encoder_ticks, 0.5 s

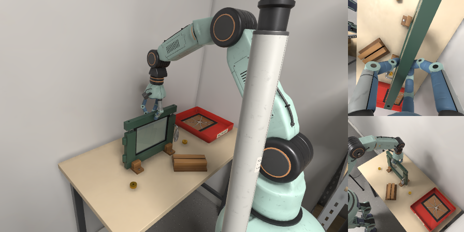R joints -14 27 89 2 58 5, 502 140 994, -5 5 -100, 99 13 -4, 15, tips 0 -22 146, 12 9 142, 4 9 143. Torso joints 274. Base. Camera -270 519 1450, 75 -47 -46, -48 -87 11
1892,2357,3058,2071,2712,2107,15,0,-22,146,12,9,142,4,9,143,274,0,0,2048

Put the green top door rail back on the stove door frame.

1891,2374,3068,2072,2684,2106,8,0,-22,146,13,9,142,3,9,143,274,0,0,2048
